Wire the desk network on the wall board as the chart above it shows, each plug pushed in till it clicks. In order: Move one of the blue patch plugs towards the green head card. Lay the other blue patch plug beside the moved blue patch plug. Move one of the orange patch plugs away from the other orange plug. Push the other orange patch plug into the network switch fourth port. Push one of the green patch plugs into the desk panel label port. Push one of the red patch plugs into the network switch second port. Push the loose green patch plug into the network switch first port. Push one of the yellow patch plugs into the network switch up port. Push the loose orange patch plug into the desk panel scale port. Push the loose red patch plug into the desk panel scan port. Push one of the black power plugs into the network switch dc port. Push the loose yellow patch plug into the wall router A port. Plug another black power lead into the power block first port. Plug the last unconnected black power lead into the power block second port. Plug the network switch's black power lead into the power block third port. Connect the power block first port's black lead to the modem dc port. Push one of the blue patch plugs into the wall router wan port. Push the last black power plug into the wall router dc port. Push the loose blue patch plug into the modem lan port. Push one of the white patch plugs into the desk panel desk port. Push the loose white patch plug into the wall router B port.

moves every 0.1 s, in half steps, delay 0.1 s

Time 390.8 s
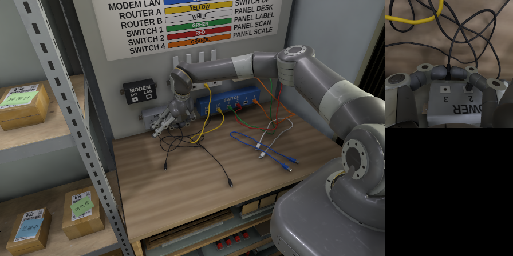C536 R477661473484598513410491457005t500484657i530626655m500512659r470614666e574571422

Rr500507494
Rr500507494
Rr500507494
Rr500507494
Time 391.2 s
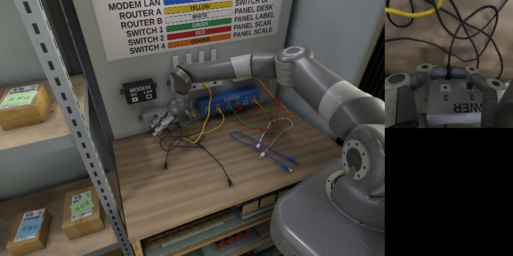C536 R476661474484598513410491457005t500484657i530626655m500512659r470618663e574571422

R500498508r500507494
R497496516r500507494
R495498515
R496500513
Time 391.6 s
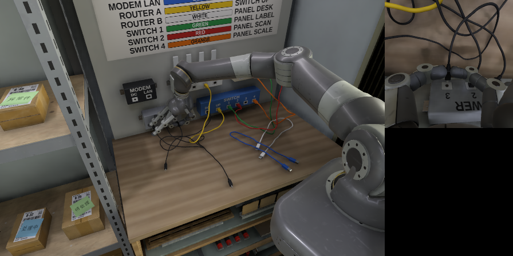C536 R476661476484598514410491457005t500484657i530626655m500512659r470624657e572571421

R496500511
R497500510
R497500510500498500500
R497500510502498501500
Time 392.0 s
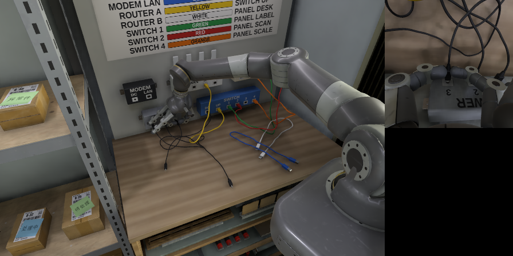C536 R475661479484598513410491457005t500484657i530626655m500513659r470625657e570572421

R498498508515502507500
R500494508527504513500
R500490506533504516500e561496505
R500490506534502517500e558504503
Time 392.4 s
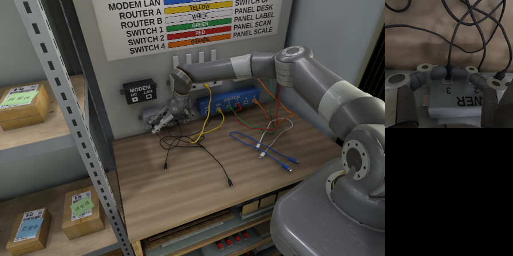C536 R475661480480595523410492457005t500484657i530626655m500513660r470625657e575571422

R500492508534502517500e550504501
R498492508531502516500e538502499
R498494508520502510500e522504503
R497494510
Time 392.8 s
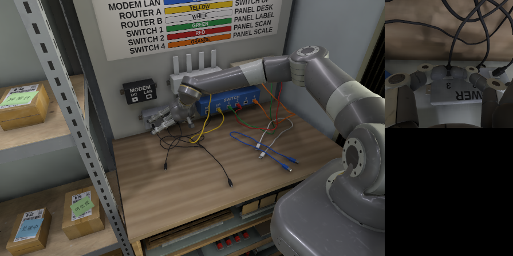C536 R475660480470584546410491457005t500484657i530626655m500513660r470625657e585572422

R496494511
hold
hold
R495494515
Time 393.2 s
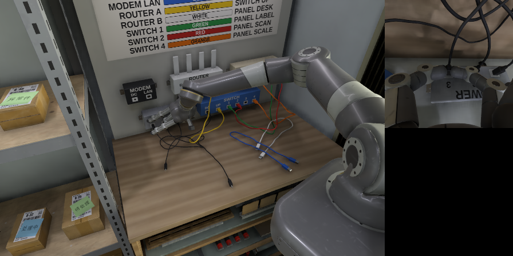C536 R474660481469582548410491457005t500484657i530626655m500513660r470625657e586572422

R494492519
R492492520
R494496519
Rr500504496
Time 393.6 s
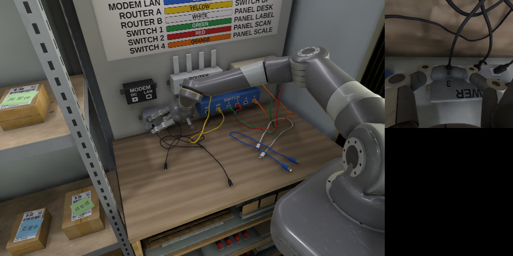C536 R474659482469582548410491457005t500484657i530626655m500513660r470625657e585572422

Rr500506494
R498496508
R500496500
Rr500499501
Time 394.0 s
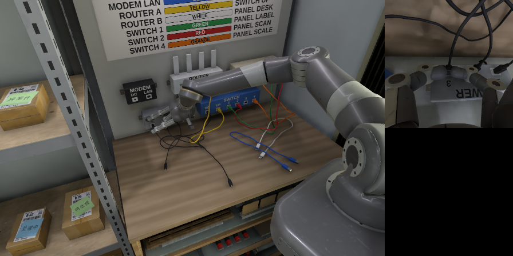C536 R474659482469582549410491457005t500484657i530626655m500513660r470630652e585572422

R502498501r500496504
hold
hold
Rt500510494m500483490r500500499
R500496500t500499500m500499500r500502498
